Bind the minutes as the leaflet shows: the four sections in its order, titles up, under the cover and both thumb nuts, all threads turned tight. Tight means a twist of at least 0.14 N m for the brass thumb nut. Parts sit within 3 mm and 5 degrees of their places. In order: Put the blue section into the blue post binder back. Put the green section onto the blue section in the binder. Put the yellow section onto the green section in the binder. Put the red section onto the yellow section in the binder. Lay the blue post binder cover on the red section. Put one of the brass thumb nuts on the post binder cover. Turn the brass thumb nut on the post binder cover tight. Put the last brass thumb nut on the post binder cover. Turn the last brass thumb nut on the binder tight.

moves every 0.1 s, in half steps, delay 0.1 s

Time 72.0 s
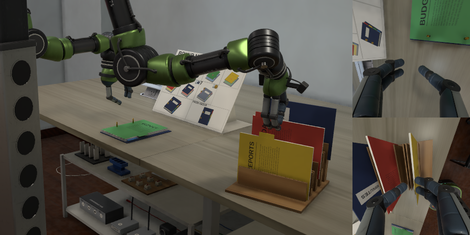C517 R568587549512598517444521420016t500483645i512516647m488516647e474553561 L449614715537587533435550442029t500524645i512477647m488477647e376551648

R497516499
R497532499500498500500
R497548499
R498550501
R497548499
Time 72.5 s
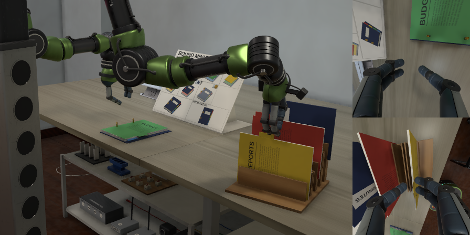C517 R568593549512598517444521420016t500483645i512516647m488516647e474553561 L449614715537587533435550442029t500524645i512477647m488477647e376551648

R496542500
R497534499
R497528499
hold
R497508499
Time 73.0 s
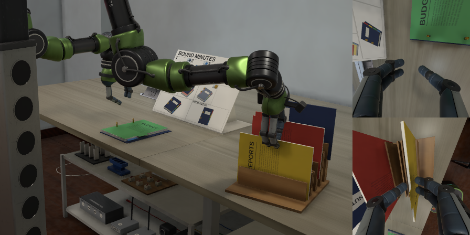C517 R568600549512598517444521420016t500483645i512516647m488516647e473554561 L449614715537587533435550442029t500524645i512477647m488477647e376551648

hold
hold
hold
R497498499498500501500t500504500i500496500m500496500
R498498501495500503500t500505500i500495500m500495500
Rt500505500i500495500m500495500
